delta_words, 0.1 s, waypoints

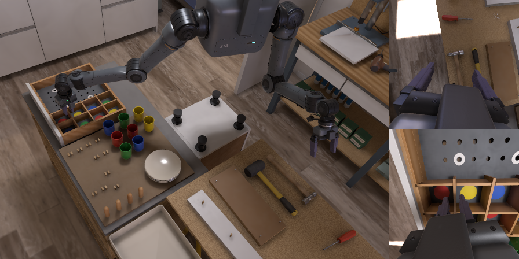R -519 1355 1152, -7 100 3, 69 3 72, 26. L 706 1137 833, 15 87 -48, -95 0 -31, 94. Camera 1443, 9 78 62, 99 -11 0

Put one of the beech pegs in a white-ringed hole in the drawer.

R left 1 up 25 tipaway 1 ccw 8 tipleft 4 L right 0 ccw 1
